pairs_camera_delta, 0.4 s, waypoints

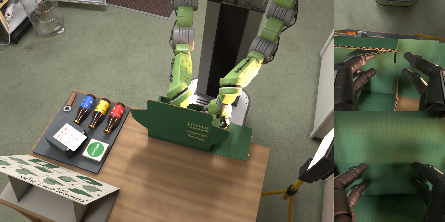R 47 80 1313, 1 57 82, 96 24 -17, 80, tips 18 -48 146, 18 48 146, -18 48 146, -18 -48 146. L 198 45 1305, -12 53 84, 95 31 -6, 50, tips 18 33 147, 18 -32 146, -18 -33 146, -18 33 147. Base. Camera 1910, -1 -56 -83

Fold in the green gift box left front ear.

R: position x=+0 y=+5 z=+13 rotation rx=+0.6 ry=-0.1 rz=-0.1 grip=+1 thumb thumb_x=+0 thumb_y=+0 thumb_z=+0 index index_x=+0 index_y=+1 index_z=+1 middle middle_x=+0 middle_y=+0 middle_z=+0 ring ring_x=+0 ring_y=+2 ring_z=+2 | L: position x=+28 y=+13 z=-11 rotation rx=+0.0 ry=-0.5 rz=+0.2 grip=+1 index index_x=+0 index_y=-2 index_z=+0 middle middle_x=+0 middle_y=+0 middle_z=+0 ring ring_x=+0 ring_y=+0 ring_z=-1
